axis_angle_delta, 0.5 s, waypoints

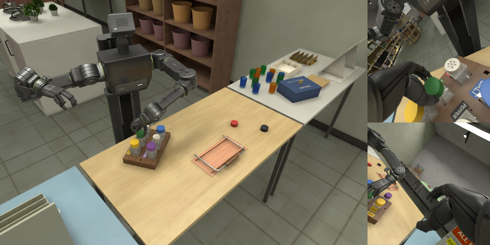R 400 -364 353, 38 32 -87, 67 55 50, 55, tips 12 6 104, 20 73 105, 5 73 105, -8 34 55, -18 33 50. L 423 -77 108, 0 0 -100, 82 57 0, 38, tips 12 -13 105, 20 -64 105, 5 -63 105, -8 -36 47, -18 -35 43. Base. Camera 1409 -392 970, -68 40 -61, 49 87 2

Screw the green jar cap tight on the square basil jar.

right position: 0.0 0.0 0.0; rotation: -0.94 0.24 -0.22 0.5; gripper: 5.4; thumb: 0.0 0.0 0.0; index: 0.0 0.0 0.0; middle: 0.0 0.1 0.0; ring: 0.0 0.0 -0.1; little: 0.0 0.0 0.0
left position: 0.0 0.0 0.0; gripper: 4.1; thumb: 0.0 0.1 0.0; index: 0.0 -0.2 0.0; middle: 0.0 -0.1 0.0; ring: -0.1 0.1 0.0; little: 0.1 0.1 0.1
base: 0.0 0.0 0.0
